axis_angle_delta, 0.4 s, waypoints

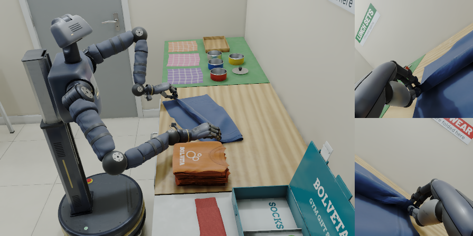R 656 -295 167, 74 2 -67, 67 3 75, 1, tips 17 45 121, 21 62 126, 4 60 126, -13 54 122, -28 56 109. L 534 130 170, 60 11 -79, -78 -14 -61, 0, tips 19 -44 122, 24 -59 126, 4 -57 125, -12 -51 121, -28 -52 110. Base. Camera 298 -1413 1052, 13 82 -55, 98 -19 -5

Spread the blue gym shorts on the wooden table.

right position: -0.5 -0.1 -0.4; rotation: 0.40 -0.92 -0.01 0.4; gripper: 0.0; thumb: 0.2 2.3 -1.2; index: -0.1 -2.0 -0.7; middle: 0.1 -1.1 -0.5; ring: 0.0 0.1 0.0; little: 0.0 0.0 0.0
left position: -0.6 0.1 -0.5; rotation: 0.33 0.88 0.33 0.1; thumb: 0.1 -2.6 -1.3; index: -0.4 2.1 -0.9; middle: 0.0 1.0 -0.5; ring: 0.0 -0.1 0.1; little: 0.0 0.0 0.0
base: 0.0 0.0 0.0
